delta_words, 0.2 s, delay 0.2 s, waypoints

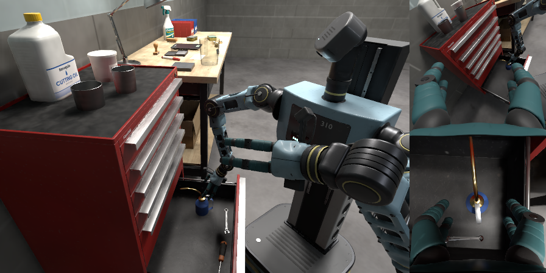R 12 963 1018, -50 87 4, 8 0 100, 98, tips 19 -57 131, 19 57 131, -19 57 131, -19 -57 131. L 98 297 417, -55 39 74, 83 39 41, 112, tips 19 66 131, 19 -66 131, -19 -66 131, -19 66 131. Camera 1302, 0 52 85, 100 0 0

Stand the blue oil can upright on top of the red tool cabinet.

R left 10 down 20 tipnear 1t500500500i500500500m500500500r500500500 L down 2 near 1 tipaway 0
